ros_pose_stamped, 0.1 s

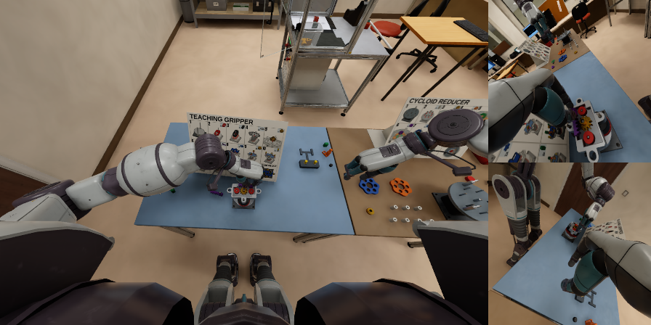R 344 -400 220, -1 0 -100, 0 100 0, 21, tips 22 29 154, 22 86 155, 9 54 93. L 355 -29 131, 0 -7 -100, -9 99 -7, 0, tips 22 -45 153, 25 -71 155, 9 -56 79. Base. Head 0 60. Camera 99 0 748, 50 0 -87, 0 -100 0
right_pose: {position: {x: 0.3436, y: -0.3998, z: 0.2197}, orientation: {x: 0.002, y: -1.000, z: 0.000, w: 0.007}}
right_gripper: {position: 0.0210}
right_thumb: {thumb_x: 0.0216, thumb_y: 0.0289, thumb_z: 0.1535}
right_index: {index_x: 0.0224, index_y: 0.0865, index_z: 0.1548}
right_middle: {middle_x: 0.0088, middle_y: 0.0542, middle_z: 0.0929}
left_pose: {position: {x: 0.3545, y: -0.0286, z: 0.1309}, orientation: {x: 0.044, y: -0.998, z: 0.035, w: 0.002}}
left_gripper: {position: 0.0000}
left_thumb: {thumb_x: 0.0217, thumb_y: -0.0452, thumb_z: 0.1527}
left_index: {index_x: 0.0248, index_y: -0.0705, index_z: 0.1550}
left_middle: {middle_x: 0.0089, middle_y: -0.0564, middle_z: 0.0789}
base: {forward: 0.0000, left: 0.0000, turn_left: 0.000}
head: {pan: -0.001, tilt: 1.051}

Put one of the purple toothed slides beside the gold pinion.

right_gripper: {position: 0.0211}
right_thumb: {thumb_x: 0.0218, thumb_y: 0.0290, thumb_z: 0.1535}
right_index: {index_x: 0.0227, index_y: 0.0870, index_z: 0.1555}
right_middle: {middle_x: 0.0083, middle_y: 0.0541, middle_z: 0.0929}
left_pose: {position: {x: 0.3545, y: -0.0287, z: 0.1286}, orientation: {x: 0.044, y: -0.998, z: 0.035, w: 0.002}}
left_thumb: {thumb_x: 0.0247, thumb_y: -0.0612, thumb_z: 0.1471}
left_index: {index_x: 0.0265, index_y: -0.0545, index_z: 0.1491}
left_middle: {middle_x: 0.0089, middle_y: -0.0564, middle_z: 0.0788}
base: {forward: 0.0001, left: -0.0001, turn_left: 0.000}
